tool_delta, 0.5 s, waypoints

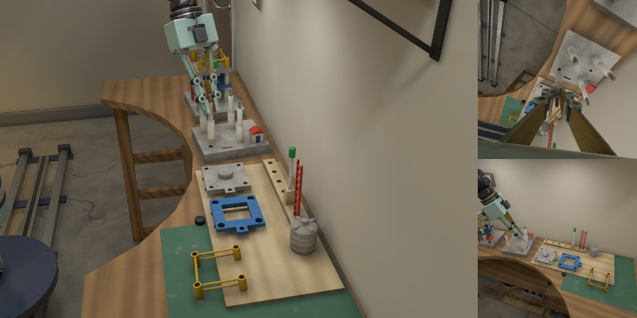R -85 606 1267, 24 90 -37, 84 0 54, 13. Camera 772, 0 53 85, 100 1 0

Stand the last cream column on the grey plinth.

R507500506501502500487
